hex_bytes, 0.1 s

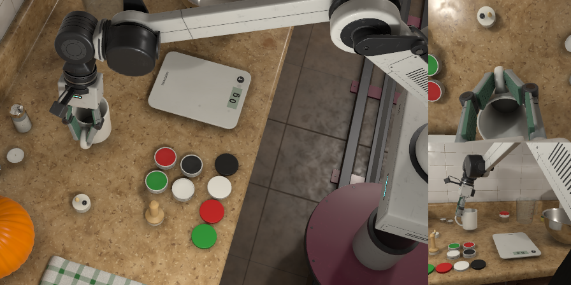R -206 1131 601, -5 95 -30, -99 -1 15, 14. Camera 1236, 6 89 46, 100 -6 0

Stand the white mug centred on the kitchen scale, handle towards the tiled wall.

7B27C37AB7BC7FC8DCFFF
